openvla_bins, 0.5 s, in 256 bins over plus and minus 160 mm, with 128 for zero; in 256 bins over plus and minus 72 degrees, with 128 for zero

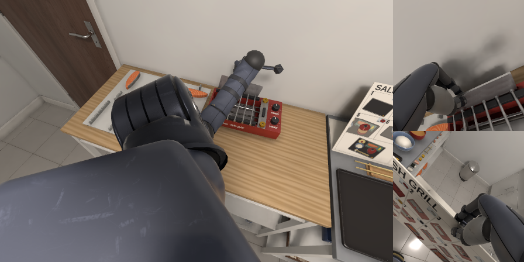R 462 438 81, -19 48 86, 89 45 -5, 0, tips 15 39 124, 21 54 125, 4 51 126, -13 47 121, -27 50 109. L 210 -234 823, -8 46 88, -16 87 -47, 0, tips 15 -38 124, 17 -51 126, 7 -45 63, -10 -43 56, -22 -42 51. Base. Head 73 56. Camera 696, 0 -56 -83

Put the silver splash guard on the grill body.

128 128 128 128 128 128 0 128 128 128 128 128 128 128 128 128 128 128 128 128 128 128 129 132 136 125 131 127 1 128 128 128 128 128 128 128 128 128 128 128 128 128 128 128 128 128 128 128 128
